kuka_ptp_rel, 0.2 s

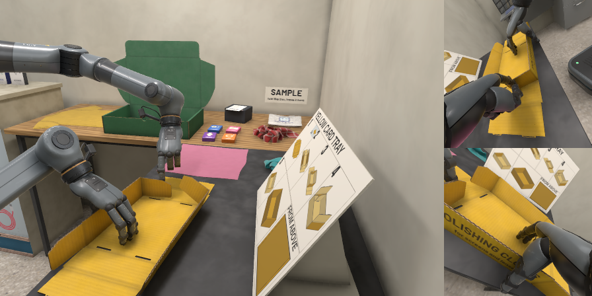R joints 22 13 -52 104 -10 -99 77, 507 -21 20, -2 1 -100, 92 -38 -2, 92, tips 17 -8 123, 28 100 125, 6 101 125, -17 101 121. L joints 67 59 -74 80 113 -60 -60, 613 211 51, -1 13 -99, -8 99 13, 0, tips 36 -77 95, 29 -110 121, 6 -40 65, -13 -37 59. Torso joints 635. Base. Camera 721 -630 444, 7 93 -35, 100 -7 1

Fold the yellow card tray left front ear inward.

R: GRIP(89.9)
L: PTP_REL {A1 0.38, A2 -1.54, A3 0.00, A4 0.84, A5 -1.03, A6 0.12, A7 1.29}
